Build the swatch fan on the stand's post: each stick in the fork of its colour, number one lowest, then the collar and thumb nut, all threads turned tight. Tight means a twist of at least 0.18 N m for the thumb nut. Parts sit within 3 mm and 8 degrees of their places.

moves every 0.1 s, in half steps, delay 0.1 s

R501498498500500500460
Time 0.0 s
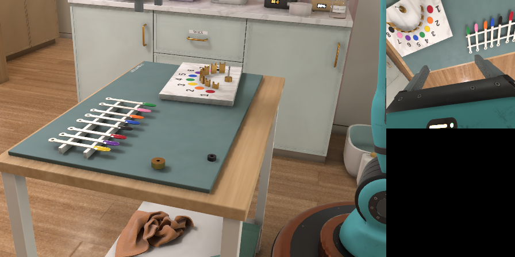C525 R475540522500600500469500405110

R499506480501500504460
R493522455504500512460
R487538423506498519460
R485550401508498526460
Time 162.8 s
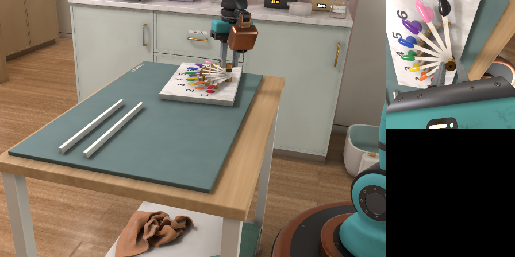C525 R530583546500600500596500528024

R501498498500500500494
R501498498500508500500
R501498498500546500500
R501498498500592500500
R501498498500626500500
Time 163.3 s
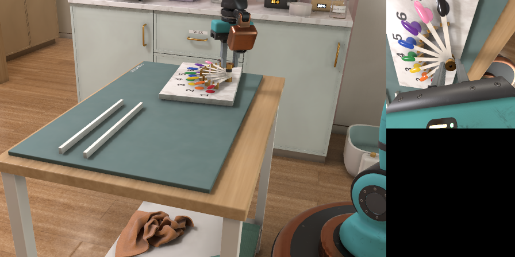C525 R530583546500600500599500515024

R501498498500638500500
R501498498500642500500
R499498497500642500500
R499498497500642500500
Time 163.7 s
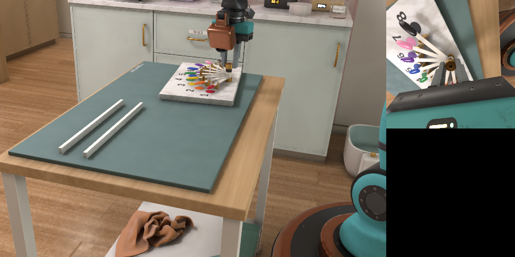C525 R530583546500600500579500439024

R499496497502642501500
R499496497502642501500
R498496499502642501500
R498496499502640501500
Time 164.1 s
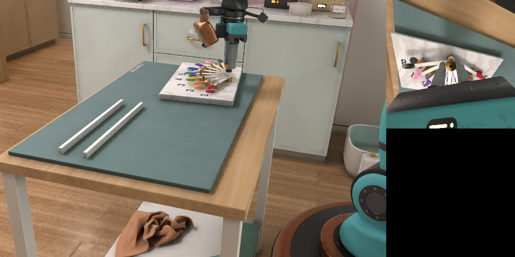C525 R530583546500600500508500400024

R498496499502640501500
R498496499502642501500
R497496501502642501500
R497496501502642501500
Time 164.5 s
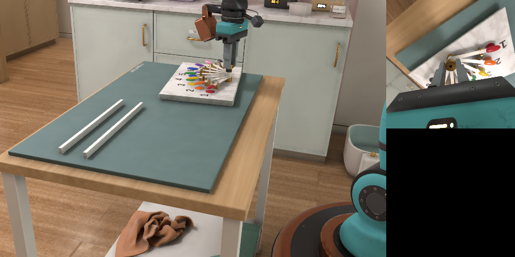C525 R530583546500600499439500421024

R499496502502642501500
R499496502502642501500
R499496502502642501500
R499496502502640501500
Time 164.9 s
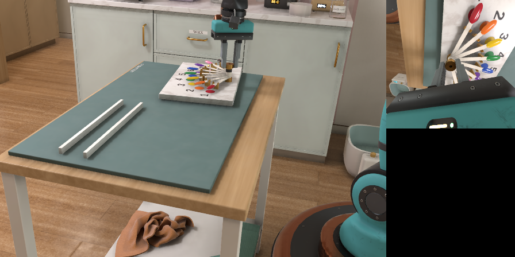C525 R530583546500600499400500492024

R499496502500640500500
R501496503501642498500
R502496501501642498500
R502496501501642498500
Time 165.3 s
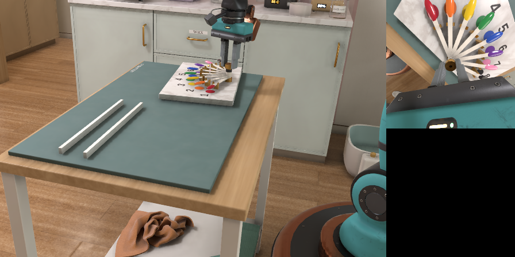C525 R530584546499600500435500576024

R502496501500642500500
R502496501500642500500
R502496501500634500500
R503496499500594500500
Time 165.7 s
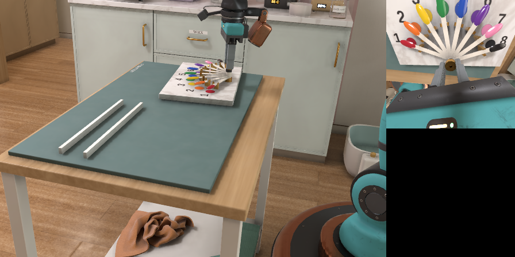C525 R530584546499600500503500600024

R503496499500550500500
hold
hold
hold
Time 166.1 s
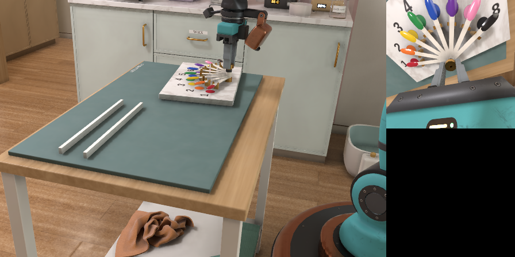C525 R530584546500600500543500590024

R503496499500500500510
hold
hold
hold
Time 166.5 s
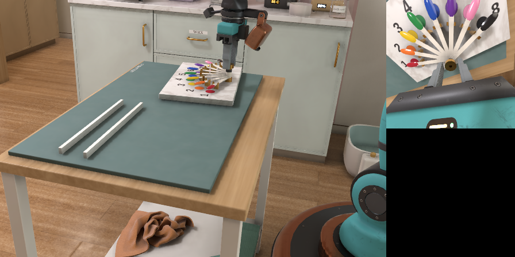C525 R530583546500600500544500590034

R501498498500492500500
R501498498500452500500
R501498498500408500500
R501496498500374500500
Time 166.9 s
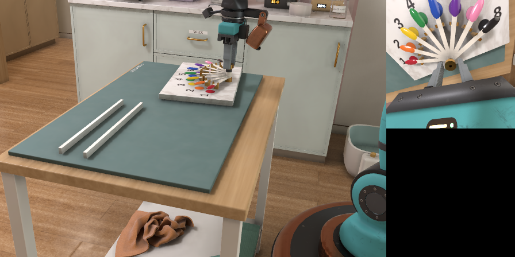C525 R530583546500600500522500597034

R501496498500362500500
R501496498502360501500
R501498498502358501500
R501498498502358501500
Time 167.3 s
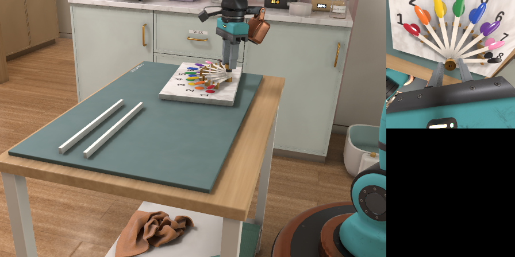C525 R530583546500600500453500588034

R503498499500358500500
R503498499500360500500
R503498499502360501500
R501498498502360501500
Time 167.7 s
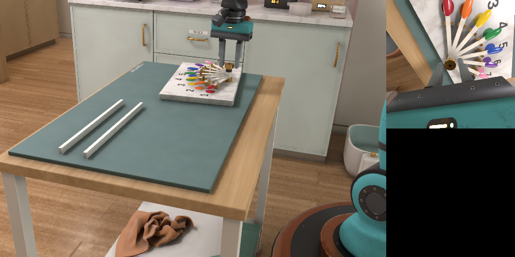C525 R530583546500600499403500524034

R501496496502358501500
R501496498500358500500
R501498498500358500500
R501498498500360500500
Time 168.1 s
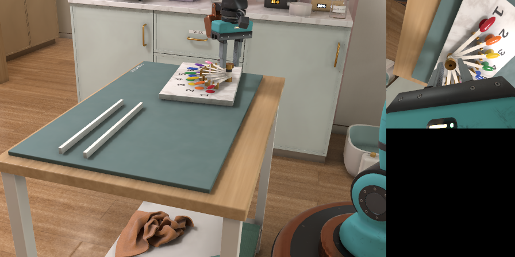C525 R530583546500600500424500435034

R501498498500360500500
R501496498500360500500
R501498498500360500500
R501498498500360500500
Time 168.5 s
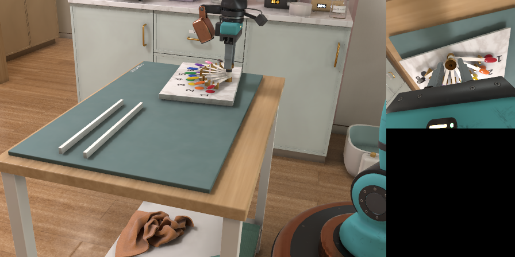C525 R530583546500600500497500400034

R503498499500358500500
R503496499500358500500
R503498499500358500500
R501498498500360500500
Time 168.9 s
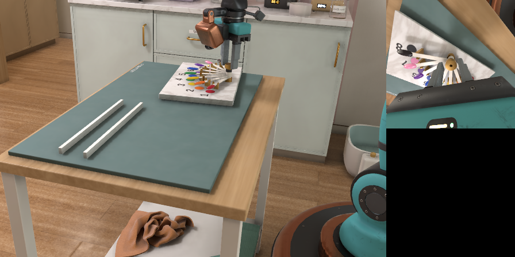C525 R530583546500600500572500431034

R501498498500360500500
R501498498500360500500
R501498498500366500500
R501498498500406500500
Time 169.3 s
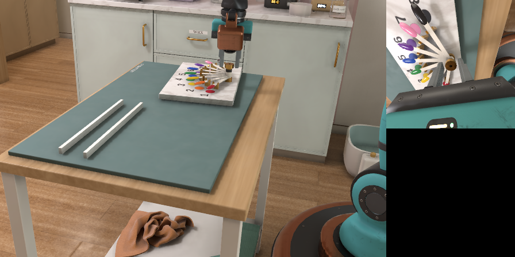C525 R530583546500600500600500497034

R501496498500450500500
hold
R501496498500498500494
hold
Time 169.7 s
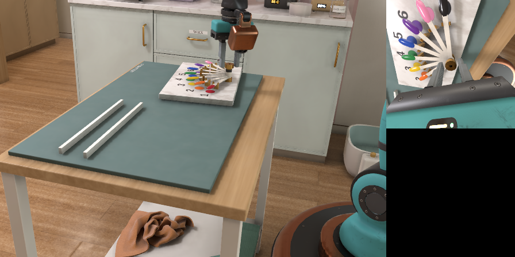C525 R530583546499600500596501529030

R501498498500502500494
R503498499500500500494
R501498498500500500494
hold
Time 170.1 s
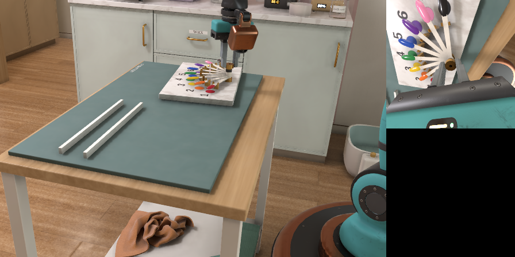C525 R530583546500600500596500528024

R501498498500508500494
R501498498500546500500
R501498498500592500500
R501498498500626500500
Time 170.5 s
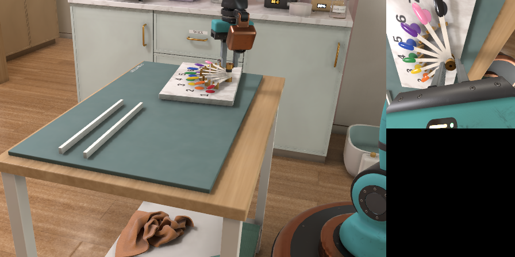C525 R530583546500600500600500507024

R501498498500638500500
R501498498500640500500
R501498498500642500500
R499498497500642500500
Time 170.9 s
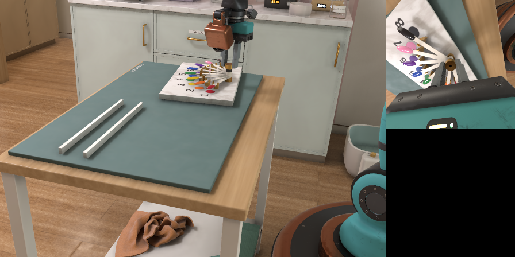C525 R530583546500600500573500431024

R499498497500642500500
R499498497500642500500
R498498499499642502500
R498498499499640502500
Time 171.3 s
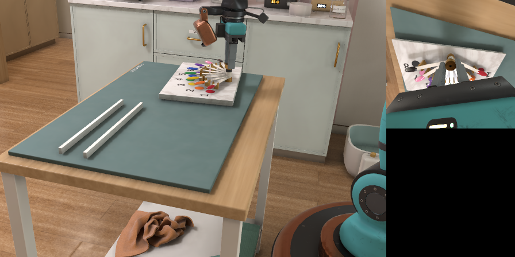C525 R530583546500600500497500400024

R498498499501640503500
R498498499502640501500
R498498499502642501500
R498498499502642501500
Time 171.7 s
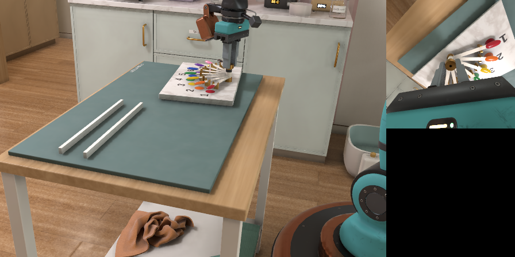C525 R530583546500600500424500435024

R499498502502642501500
R499498502500642500500
R499498502500642500500
R500498500500644500500
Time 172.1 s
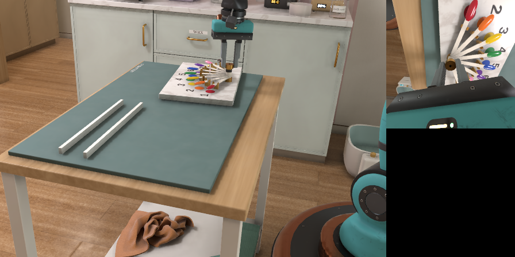C525 R530583546500600500400500502025

R501498498500644500500
R499496497500644500494
R501496498500636500494
R500496500500596500500
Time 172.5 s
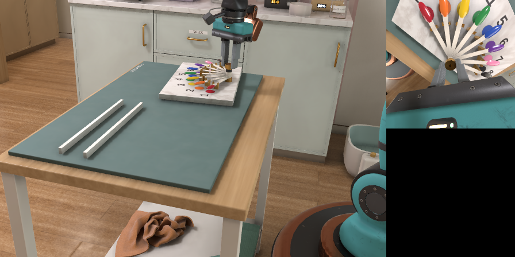C525 R530583546500600500443500582026

hold
R500498500500516500500
hold
hold
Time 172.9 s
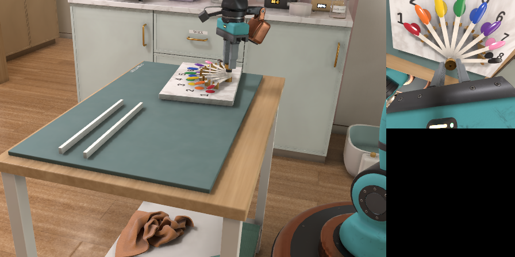C525 R530583546500600500462500593026

hold
hold
R500498500502542501500
R500498500502586501500
R500498500500622500500
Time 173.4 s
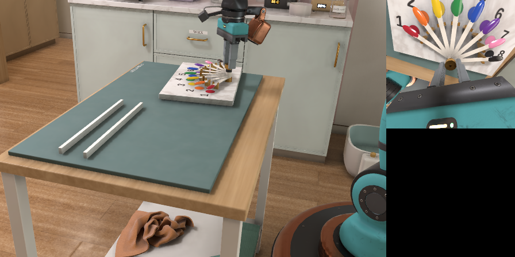C525 R530583546500600500481500598026

R500496500500624500500
R500496500500588500504
R501496498500548500504
R503498499
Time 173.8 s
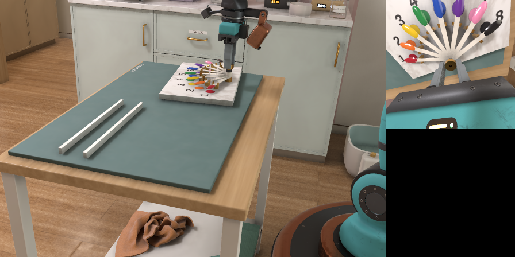C525 R530583546500600500537500593026

hold
hold
hold
hold
R503498499500500500518
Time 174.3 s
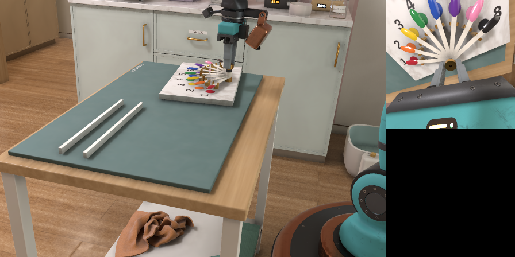C525 R530583546499600500539500592026

hold
hold
hold
R501486498
R501464498
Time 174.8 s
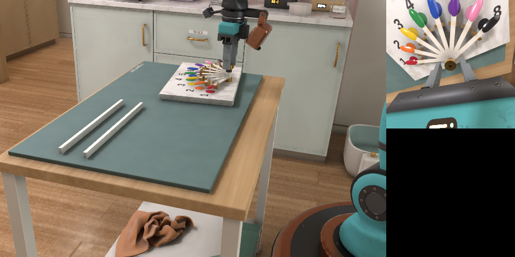C525 R530583546499600500539500592044

R501434498
R501406498
R501386498
R501378496
